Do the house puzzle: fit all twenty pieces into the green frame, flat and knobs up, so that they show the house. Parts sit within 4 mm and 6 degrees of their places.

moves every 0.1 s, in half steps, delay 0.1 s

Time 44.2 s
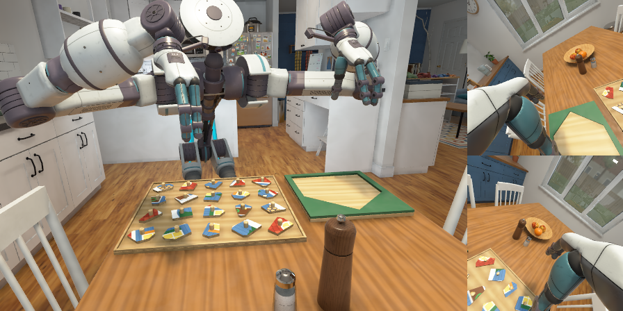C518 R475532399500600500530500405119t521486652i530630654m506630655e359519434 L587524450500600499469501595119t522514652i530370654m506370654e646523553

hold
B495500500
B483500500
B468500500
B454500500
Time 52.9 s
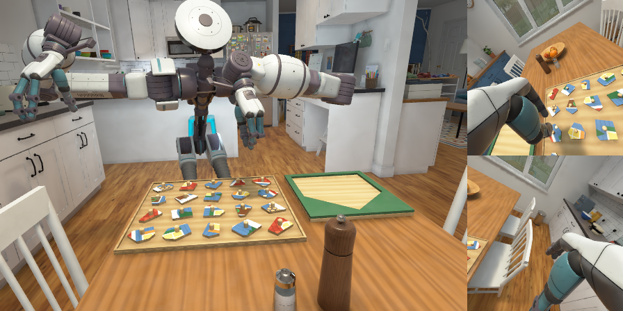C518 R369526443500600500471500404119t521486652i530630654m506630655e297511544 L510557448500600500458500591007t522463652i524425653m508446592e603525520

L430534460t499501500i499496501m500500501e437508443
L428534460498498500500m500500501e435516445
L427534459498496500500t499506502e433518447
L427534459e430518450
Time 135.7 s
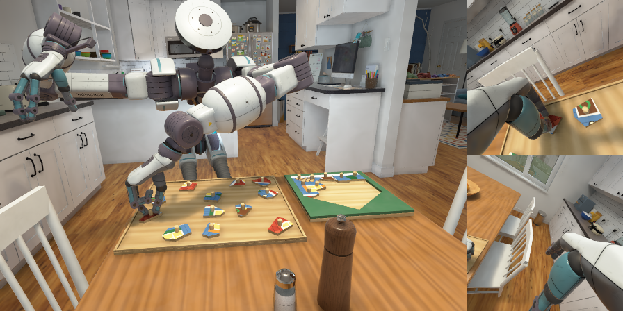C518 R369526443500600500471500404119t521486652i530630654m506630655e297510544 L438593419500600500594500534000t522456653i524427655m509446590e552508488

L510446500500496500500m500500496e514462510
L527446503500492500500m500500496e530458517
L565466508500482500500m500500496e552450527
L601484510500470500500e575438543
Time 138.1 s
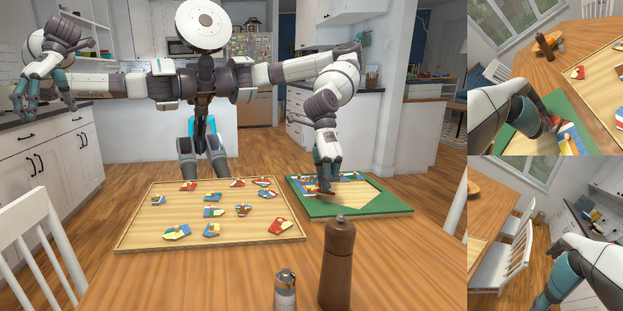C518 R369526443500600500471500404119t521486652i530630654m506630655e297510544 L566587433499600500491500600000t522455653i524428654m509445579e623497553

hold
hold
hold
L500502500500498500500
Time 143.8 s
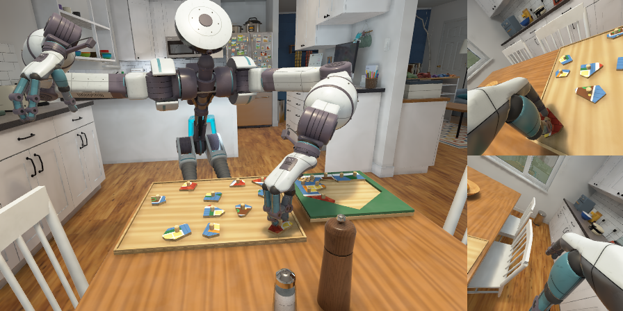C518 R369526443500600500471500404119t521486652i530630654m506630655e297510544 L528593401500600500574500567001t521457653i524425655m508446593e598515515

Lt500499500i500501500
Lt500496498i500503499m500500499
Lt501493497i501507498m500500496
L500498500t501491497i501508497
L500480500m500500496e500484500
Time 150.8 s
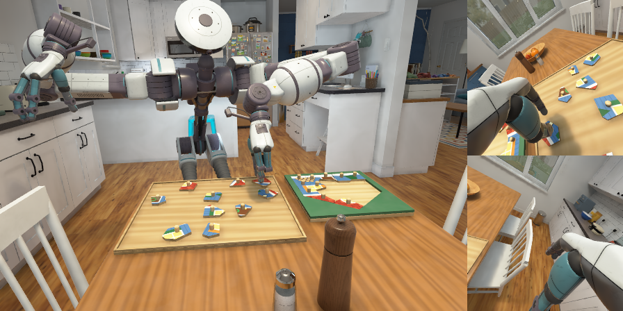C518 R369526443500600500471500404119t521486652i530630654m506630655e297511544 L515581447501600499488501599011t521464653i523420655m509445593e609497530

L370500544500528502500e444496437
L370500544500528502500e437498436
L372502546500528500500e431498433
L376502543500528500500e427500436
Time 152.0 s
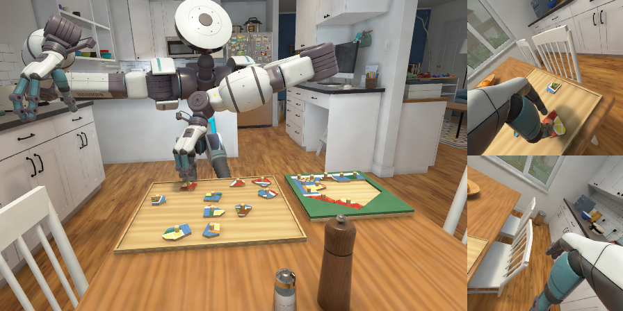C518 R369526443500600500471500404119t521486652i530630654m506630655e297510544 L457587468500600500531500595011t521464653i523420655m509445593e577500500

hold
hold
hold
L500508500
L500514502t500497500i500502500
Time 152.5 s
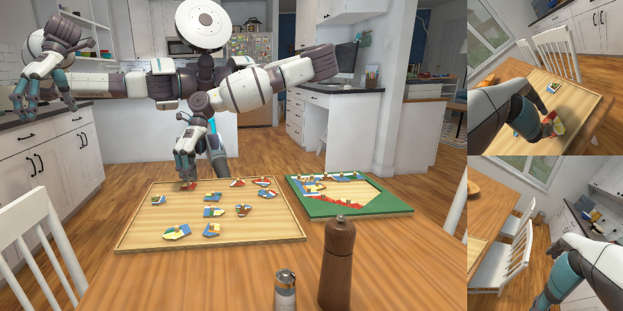C518 R369526443500600500471500404119t521486652i530630654m506630655e297510544 L457588468500600500531500595011t521464653i523420655m509445593e577500500

L500520502t500494500i500506500
L502520500
L502518500t500495500i501506500
L500514500t500495500i501506500
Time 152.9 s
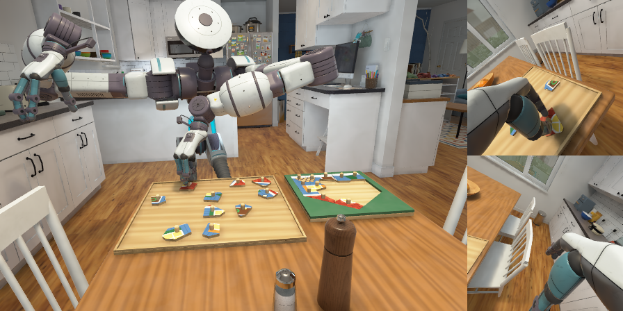C518 R369526443500600500471500404119t521486652i530630654m506630655e297510544 L457592468500600500531500595003t521459653i524425655m509445593e577503499

L500510500t500495500i501506500
L500506500t500498499i500502499
L500504500t501495498i501505498m500500499
Lt501491497i501508497m500501496
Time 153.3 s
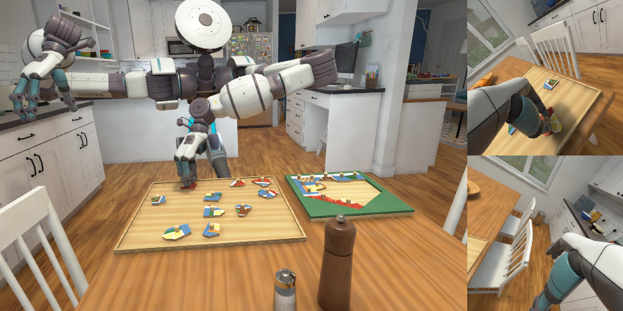C518 R369526443500600500471500404119t521486652i530630654m506630655e297510544 L457593468500600500531500595000t521457654i524428656m509445593e577505499

Lt502490497i502510497
L500500500m500500496
L500482500m500500496e496478501
L502460500t501490497m500500496e501462506
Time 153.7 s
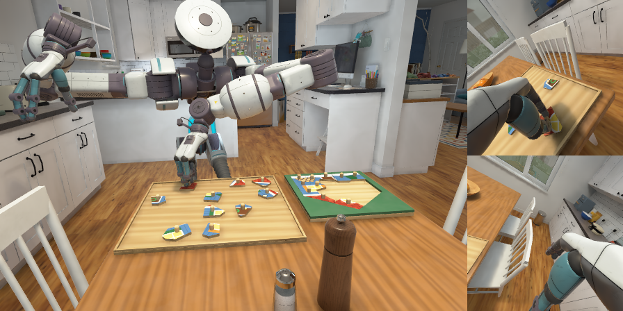C518 R369526443500600500471500404119t521486652i530630654m506630655e297510544 L457593468500600500531500595000t521456653i525429655m509446588e577505499

L509444496i501510497m500500496e511456514
L525444491500496500500e522458522
L560466485502490500500m500500496e545476536
L593484475502484500500e571488552
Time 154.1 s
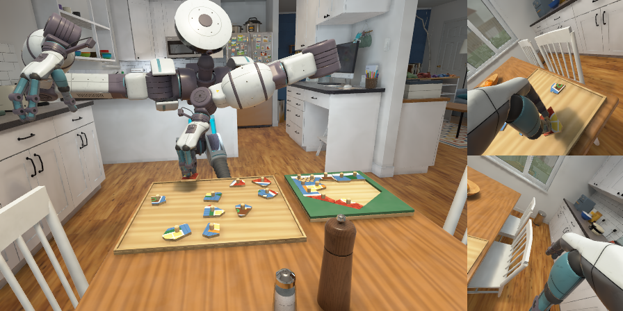C518 R369526443501600500471500404119t521486652i530630654m506630655e297511544 L461583467500600499529501596000t521456653i524429655m509446584e579497502

L618498468500478500500m500500496e583498564
L630498464500476500500e587502573
L634500463500476500500m500499498e584504578
L634500463500476500500e573502578
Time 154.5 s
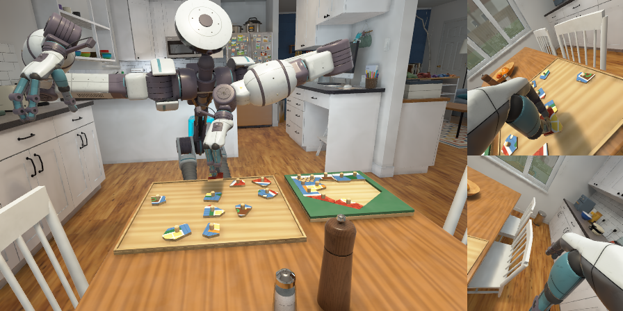C518 R369526443501600500471500404119t521486652i530630654m506630655e297511544 L486582460500600500514500599000t521456653i524429655m509446579e596496515

L634500463500476498500e565502576
L632500464500476498500e560502574
L632500464500476498500e554506571
L634498463500476498500e547506569
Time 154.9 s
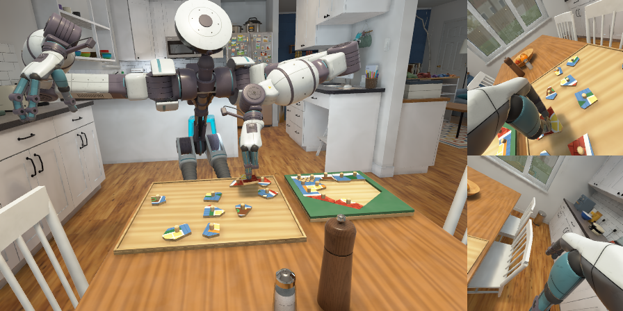C518 R369526443501600500471500404119t521486652i530630654m506630655e297511544 L514582452500600500496500600000t521456653i524429655m509445579e611497531

L634504465502476500500e540506564
L634500463500476500500e536506561
L631498462500476498500e533508555
L632500464500476498500e525508546
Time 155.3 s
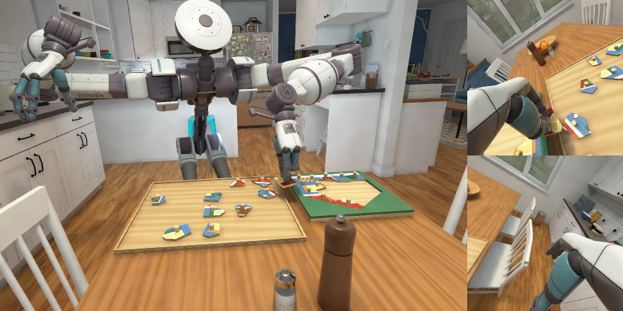C518 R369526443501600500471500404119t521486652i530630654m506630655e297511544 L543582444499600500479500598000t521456653i524429655m509445579e620498545

L632500464500476498500e519504539
L632500464500476498500e516506534
L626500465500478498500e513510526
L618502468498480498500e510510521
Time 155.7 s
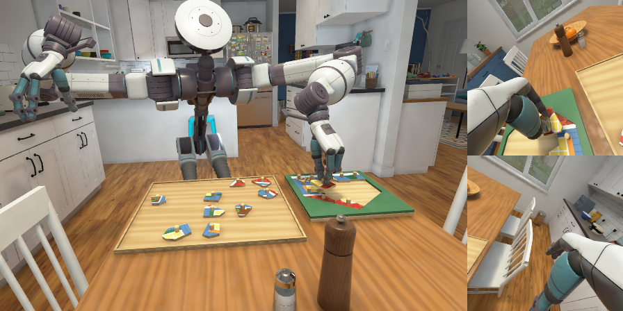C518 R369526443500600500471500404119t521486652i530630654m506630655e297511544 L570582436499600501462499593000t521456653i524429655m509445579e624500554

L597510472498482498500e506508511
L574520480500486498500e502508502
L545530488500492498500
L523532492
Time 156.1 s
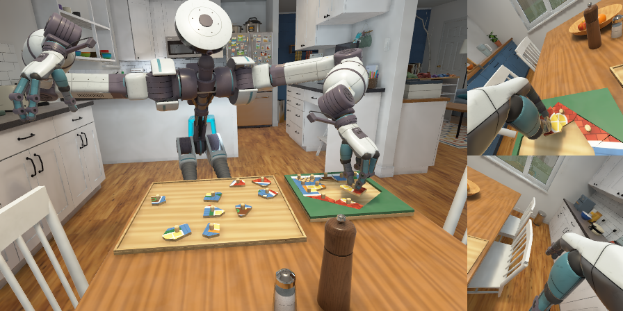C518 R369526443500600500471500404119t521486652i530630654m506630655e297511544 L589585431499600501452499588000t521456653i524429655m509445579e626502557

L508526497
L502516500
hold
hold
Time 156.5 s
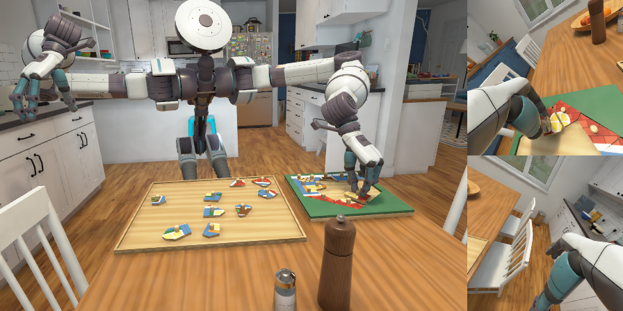C518 R369526443500600500471500404119t521486652i530630654m506630655e297511544 L591589430500600500452500588000t521456653i524429655m509445579e626505556

L498500500500498500500
hold
L500500500
hold
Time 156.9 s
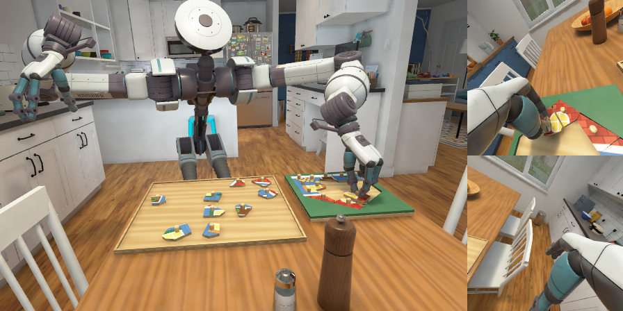C518 R369526443500600500471500404119t521486652i530630654m506630655e297511544 L591589431500600500451500587000t521456653i524429655m509445579e626505556

Lt502491498m500499500
hold
hold
L500500498500506500500
L500502498500510500500
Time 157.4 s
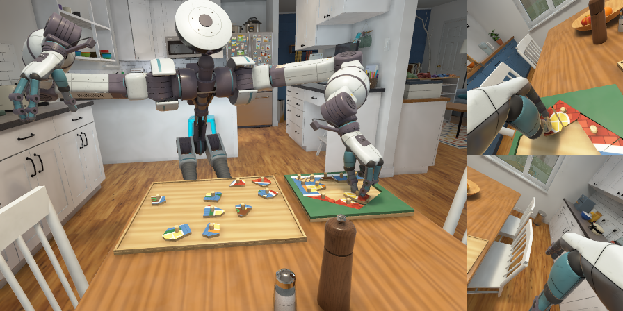C518 R369526443500600500471500404119t521486652i530630654m506630655e297511544 L591589431500600500451500587000t522456653i524429655m509444579e626505556

L502506500
L500508500
L500510500
L500510498
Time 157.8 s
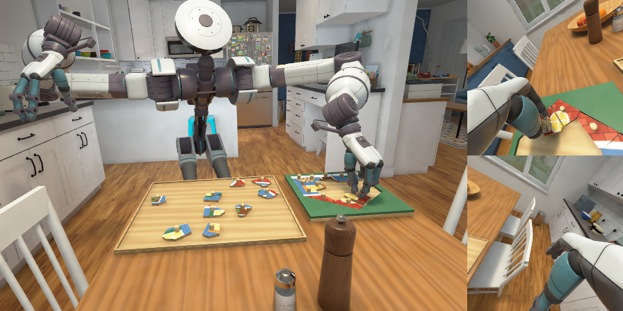C518 R369526443500600500471500404119t521486652i530630654m506630655e297511544 L591590430500600500455500589000t522456653i524429655m509444579e626505556

L500508498
L499504496
L499502496
hold
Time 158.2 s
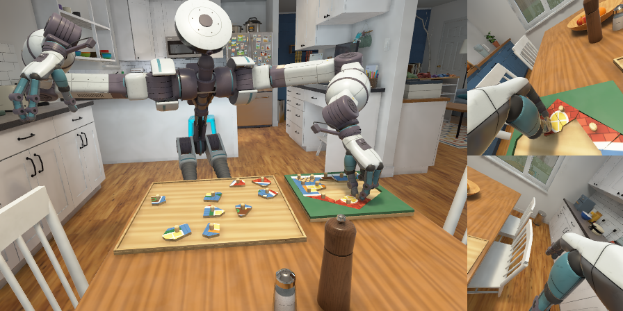C518 R369526443500600500471500404119t521486652i530630654m506630655e297511544 L591592430500600500455500589000t522456653i524429655m509444579e626506556

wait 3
L500500500t501495499i501505499
L500498498t499500500i500501500
Lt500501500i500499500
L500498500
Lt501501500i500499500e500494502
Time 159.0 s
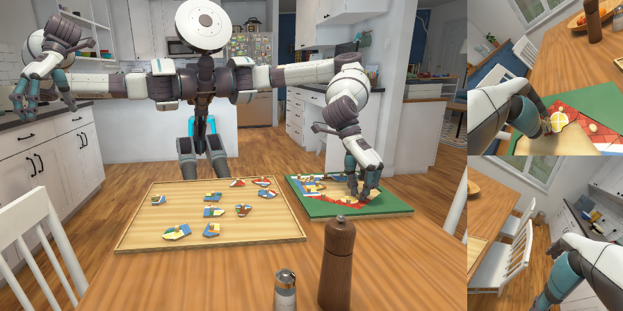C518 R369526443500600500471500404119t521486652i530630654m506630655e297511544 L591592429500600500455500589001t521458654i524428656m509444579e625506555

Li500499500
L500496500t500505499i499495499m500500501
L500492500t500507499i499493499m500499504
L500480500t500505500m500502508
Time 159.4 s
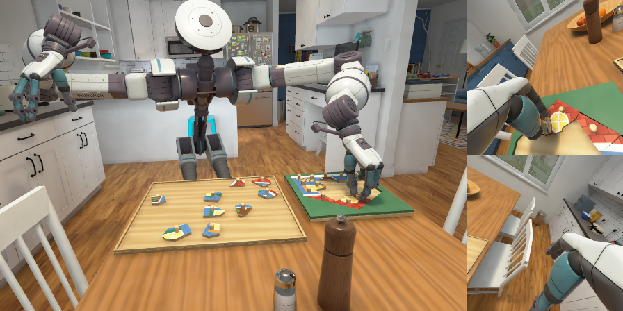C518 R369526443500600500471500404119t521486652i530630654m506630655e297511544 L591591429500600500455500589004t522459654i524426655m509444579e625505555

L498468500m500504507
L491458504m500501507e501478506
L477458510m500500506
L446470524m500498504
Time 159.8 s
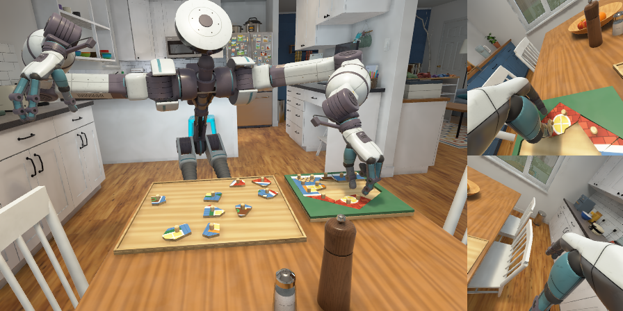C518 R369526443500600500471500404119t521486652i530630654m506630655e297511544 L590585430500600500455500589011t522464654i523420655m509447587e626503556

L415488538m500500503
L393496548e491490483
L382500552e487486476
L378500555e484486468
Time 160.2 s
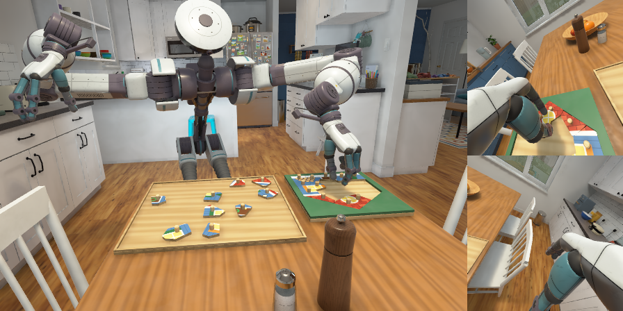C518 R369526443500600500471500404119t521486652i530630654m506630655e297511544 L575581437500600500455500589011t522464654i523420655m509446592e625501556

L376504557502498500500e483492461
L378500555e474490450
L378502555e466490439
L378502555e461488434
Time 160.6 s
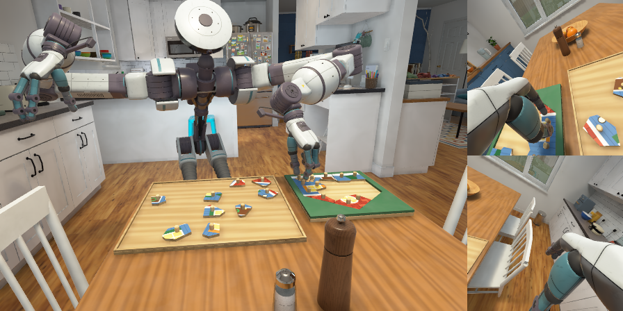C518 R369526443500600500471500404119t521486652i530630654m506630655e297511544 L549581449500600499454501589011t522464654i523420655m509446592e621498548

L378498555e454490427
L378502555e449492422
L382500552e440492418
L393510548e434502419
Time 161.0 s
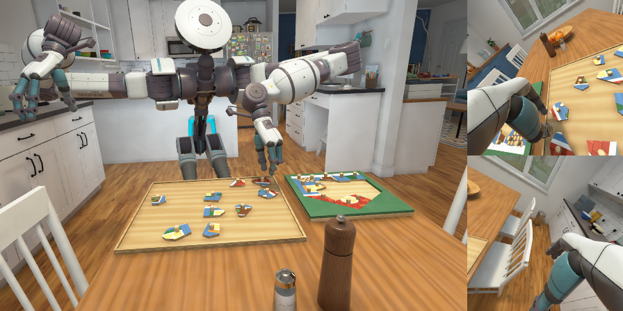C518 R369526443500600500471500404119t521486652i530630654m506630655e297510544 L524581461500600499454501589011t522464654i523420655m509446592e612496534

L410516539502498500500e437504424
L434526528
L457526518
L480524512
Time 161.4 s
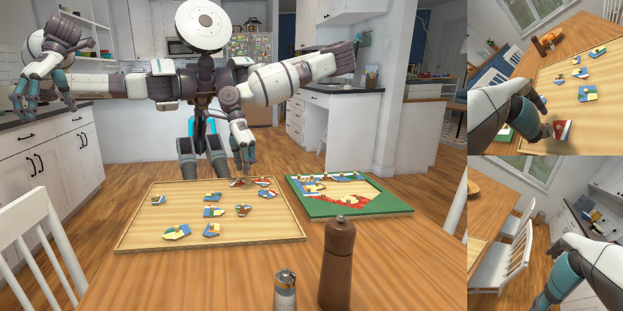C518 R369526443500600500471500404119t521486652i530630654m506630655e297511544 L504584469500600500453500588011t522464654i523420655m509446592e600497518

L493514505
hold
hold
hold
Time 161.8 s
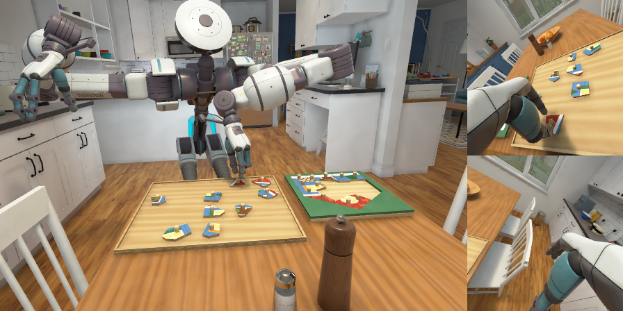C518 R369526443500600500471500404119t521486652i530630654m506630655e297511544 L502588471500600500453500588011t522464654i523420655m509446592e597500515

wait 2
L500506498
L498514498t500497499
L498520500t500494499i501504500
L500522500t500494500
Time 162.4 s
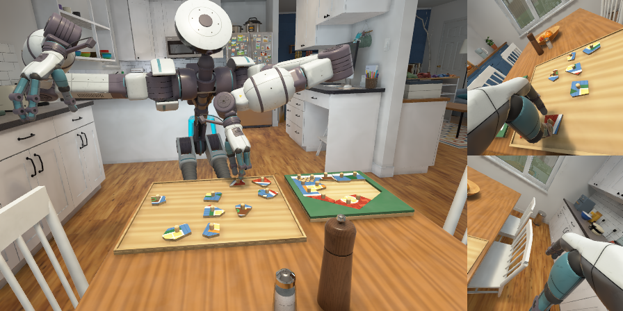C518 R369526443500600500471500404119t521486652i530630654m506630655e297511544 L501590471500600500453500588010t522463653i523420655m509446592e597501515

L500520500i500504500e495506495
L500514500t500497500i500504500
L500508500t500496500
L500506500t499496500i500504500
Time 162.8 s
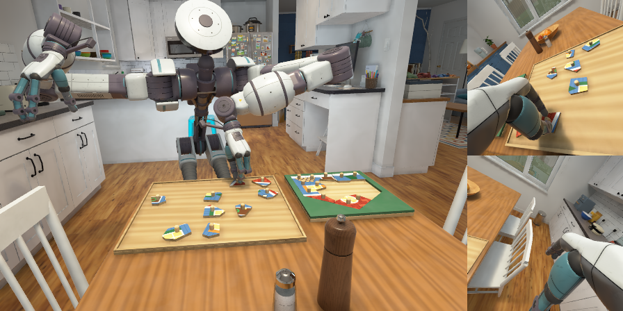C518 R369526443500600500471500404119t521486652i530630654m506630655e297511544 L501593471500600500453500588002t522458653i524425655m509446592e596503514

Lt499496500i500504500
Lt500498499i500502499
Lt501495498i501504498m500500498
L500498500t501491497i501508497m500501496
L500480500
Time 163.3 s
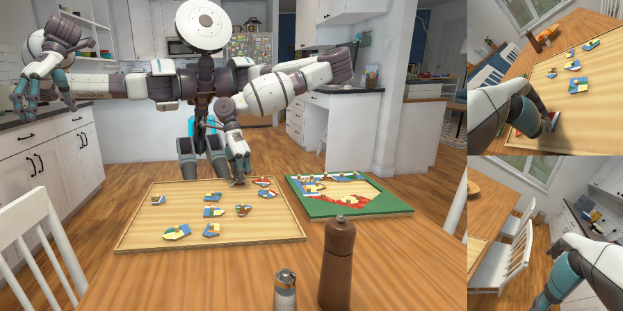C518 R369526443500600500471500404119t521486652i530630654m506630655e297511544 L501594471500600500453500588000t521456653i524426655m509446592e596503514

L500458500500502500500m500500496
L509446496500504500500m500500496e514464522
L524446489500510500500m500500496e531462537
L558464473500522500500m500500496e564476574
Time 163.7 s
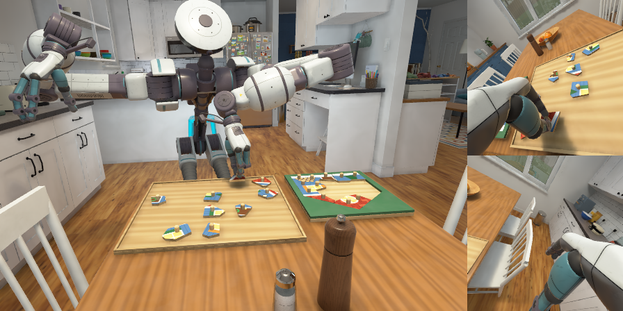C518 R369526443501600500471500404119t521486652i530630654m506630655e297511544 L502587470500600500454500589000t521455653i524427654m509446587e598499516

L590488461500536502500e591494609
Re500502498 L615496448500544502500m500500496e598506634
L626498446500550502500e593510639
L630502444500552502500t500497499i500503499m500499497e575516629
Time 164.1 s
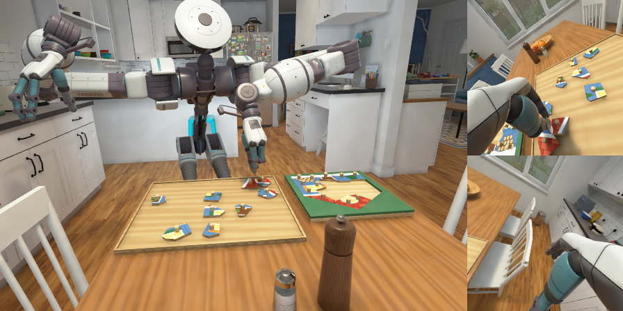C518 R369526443501600500471500404119t521486652i530630654m506630655e297510544 L518582463501600500476500597000t522450652i525432653m509446582e613496536

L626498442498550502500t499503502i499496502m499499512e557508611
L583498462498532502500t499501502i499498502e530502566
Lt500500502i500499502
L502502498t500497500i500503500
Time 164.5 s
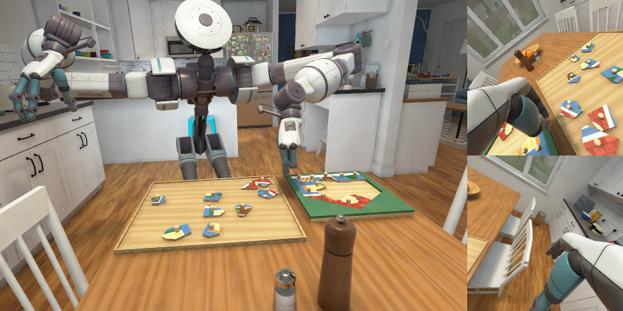C518 R369526443500600500471500404119t521486652i530630654m506630655e297510544 L542581452501600501508499600000t521451653i524429655m508446590e625497556

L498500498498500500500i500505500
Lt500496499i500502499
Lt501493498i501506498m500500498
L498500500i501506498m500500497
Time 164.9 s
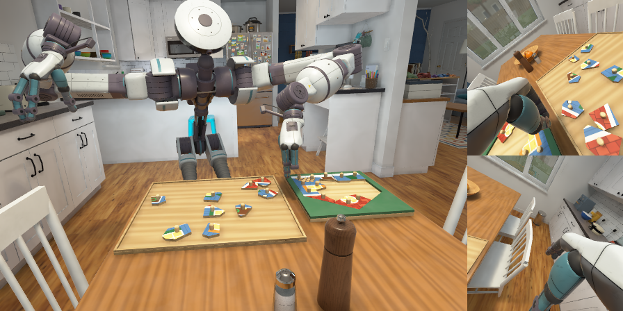C518 R369526443501600500471500404119t521486652i530630654m506630655e297511544 L542582452500600500509500600000t521450653i525432655m508445593e625498557

L491498504500496500500t500500499i500500499m500500498
L477496508500490500500t500510500i499492500m500500501
L455496519500478500500t500515500i498488500m500500502
L432496527500468500500e473492444
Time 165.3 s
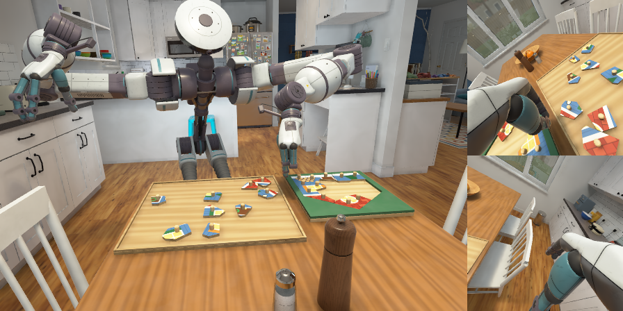C518 R369526443500600500471500404119t521486652i530630654m506630655e297511544 L540581453500600500505500600000t521450653i524431654m508445591e625498556

L417498534500462498500t500508500i499494500e459484422
L413500534500462498500
L418508531500464498500
L434518526500470498500
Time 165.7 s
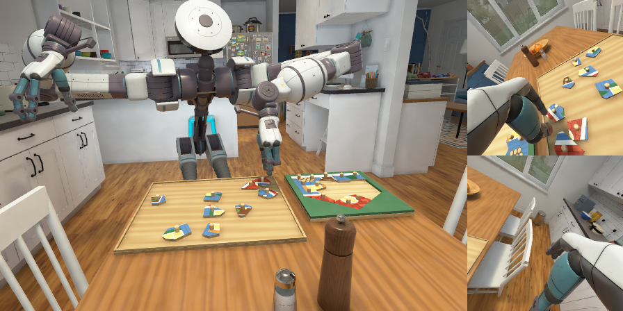C518 R369526443500600500471500404119t521486652i530630654m506630655e297511544 L524581459499600500480500598010t521463653i523421655m508445592e617496542

L453526519502478498500
L470528514502486500500e467508455
L485520507
L494510503500498500500
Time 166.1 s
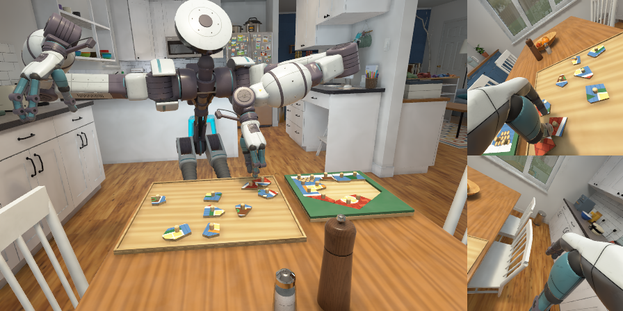C518 R369526443500600500471500404119t521486652i530630654m506630655e297511544 L514586464500600500464500593010t521464653i523420655m508445592e609498528

hold
hold
hold
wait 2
L500508500
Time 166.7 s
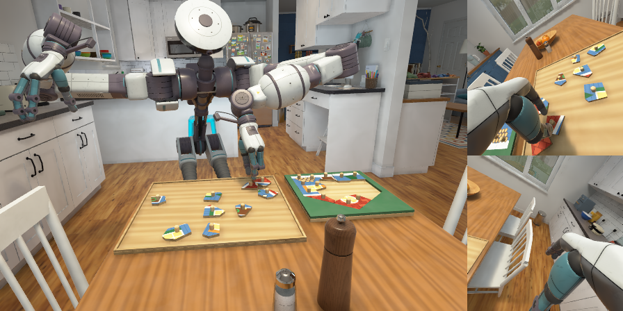C518 R369526443500600500471500404119t521486652i530630654m506630655e297511544 L513587464500600500463500593010t521464653i523420655m508445592e608499527

L498518498t500498500i500501500
L498524498t500495500i500504500
L498524500
L500520500t500496500i501504500
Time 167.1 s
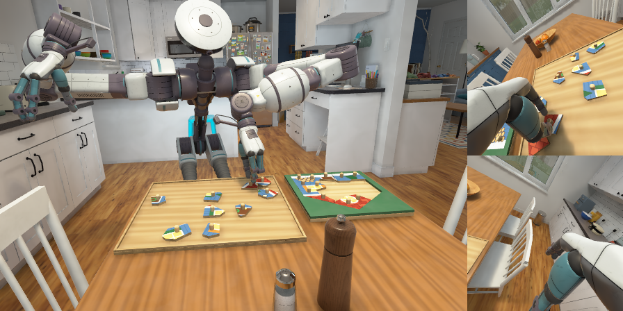C518 R369526443500600500471500404119t521486652i530630654m506630655e297511544 L513590464500600500463500593007t521461653i523422655m508445592e607501526

L500516500t500496500i501505500
L500512500
Lt500496500i500504500
L500504500t500500499i500501500
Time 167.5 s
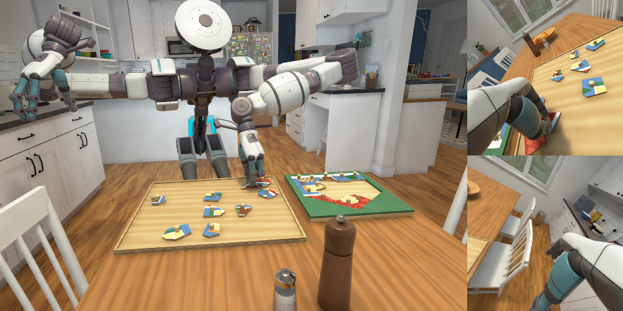C518 R369526443500600500471500404119t521486652i530630654m506630655e297511544 L513593464500600500463500593001t521457653i524427655m508445592e607504525

Lt500496499i500504499m500500499
Lt501493497i501507497m500500496
L500500502t501491498i501508497e496492499
Re500498500 L500480502i501508498m500500496e498480502
L500458500i501508498m500500496e501468508
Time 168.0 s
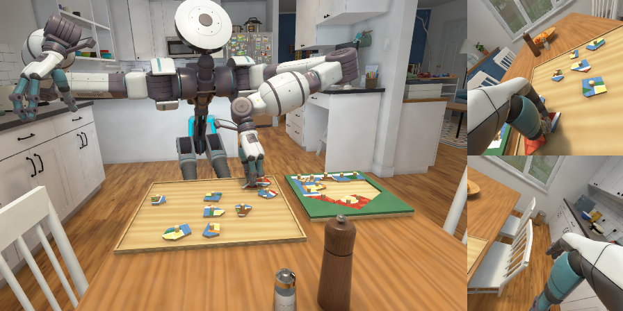C518 R369526443500600500471500404119t521486652i530630654m506630655e297510544 L513593464500600500463500593000t521456653i524428654m508445589e607503525

L509448496500504500500
L524444487500510500500m501500496
L560464475502524500500
L594484460502538500500m500500496e566494602
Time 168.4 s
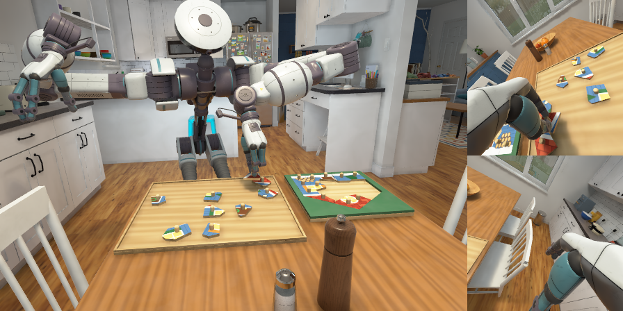C518 R369526443501600500471500404119t521486652i530630654m506630655e297511544 L516583462500600500468500595000t521456653i524428655m509445584e610497530

L621498451500548502500e571506621
L630500445498550502500m500500496e562510617
L627500448498548502500e544502596
L615500452498546502500e527490570
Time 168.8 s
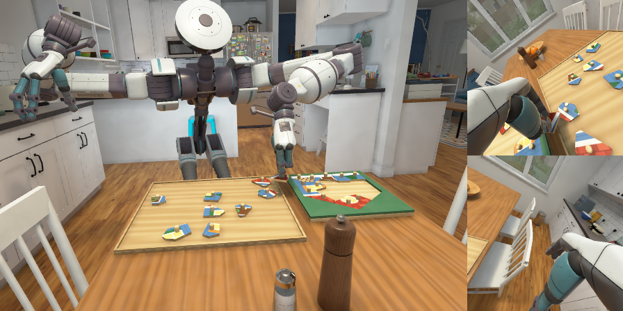C518 R369526443501600500471500404119t521486652i530630654m506630655e297511544 L541582452501600501501499600000t521456653i524428655m509445580e623497552

L606500456498542502500e517496548
L598498458498538502500e512502532
L592500461498536502500
L583508464500532502500
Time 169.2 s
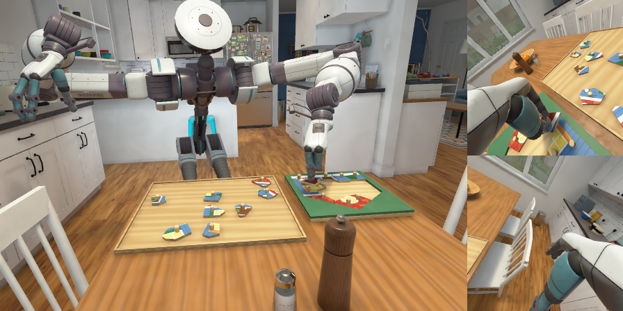C518 R369526443501600500471500404119t521486652i530630654m506630655e297511544 L562582443500600500531500595000t521456653i524428655m509445579e627496562

L571518469500528500500
L549530479500520500500
L528536489498512500500e501522492
L511530496
